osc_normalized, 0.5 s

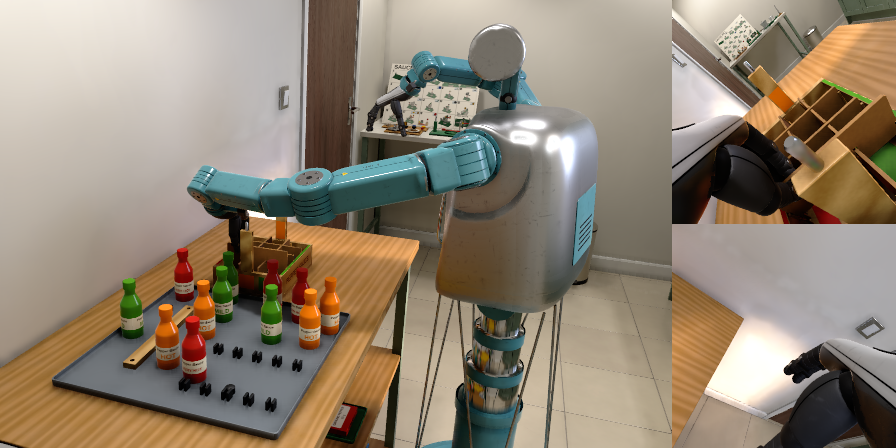R 493 -244 323, 0 0 -100, 100 0 0, 96, tips 15 -12 123, 21 106 124, 4 106 125. L 581 321 96, 0 -7 -100, -28 96 -6, 0, tips 16 -40 124, 21 -54 125, 4 -55 125. Base. Camera -379 1369 664, 51 -79 -33, -83 -55 4

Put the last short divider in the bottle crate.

[0.000, 0.000, 0.000, 0.000, 0.000, 0.000, -1.00, 0.000, 0.000, 0.000, 0.000, 0.000, 0.000, 0.000, 0.000, 0.000, -0.001, -0.001, -0.165, 0.012, -0.002, 0.000, 1.00, -0.004, 0.046, 0.019, -0.002, -0.026, 0.009, 0.000, -0.012, 0.002, 0.000, 0.000, 0.000]
